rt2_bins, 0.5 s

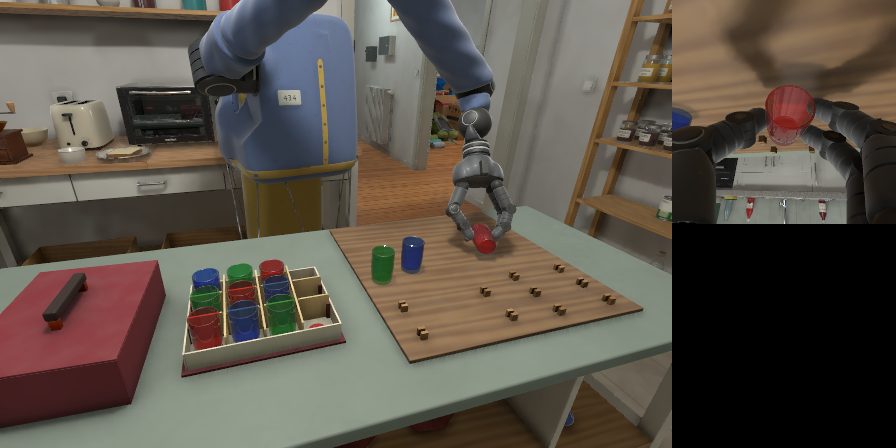R 692 208 59, 53 -27 -80, 46 89 0, 33, tips 0 -26 177, 15 32 178, -15 28 178. Base. Camera 1199 -387 404, -82 39 -42, 42 91 1

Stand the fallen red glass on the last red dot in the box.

0 129 126 144 157 180 132 224 128 130 127 128 127 128 128 126 127 128 128 128
